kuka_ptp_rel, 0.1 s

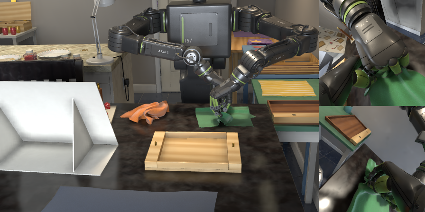R joints 87 17 -101 101 84 -41 -8, 403 95 941, 10 1 -100, -1 100 1, 0, tips 17 43 124, 23 56 124, 5 51 125, -11 42 56, -22 42 51. L joints 80 40 -90 89 109 -57 -49, 486 94 941, 1 1 -100, 0 100 1, 0, tips 17 -40 124, 24 -53 126, 6 -48 124, -10 -43 56, -22 -42 51. Torso joints 456. Base. Camera 1840 70 1482, -93 -14 -35, -13 99 -4

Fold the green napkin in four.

R: PTP_REL {A1 -0.16, A2 -0.01, A3 -0.09, A4 -0.03, A5 -0.20, A6 0.10, A7 0.04}
L: PTP_REL {A1 -0.11, A2 0.03, A3 0.00, A4 -0.03, A5 -0.03, A6 0.05, A7 -0.10}
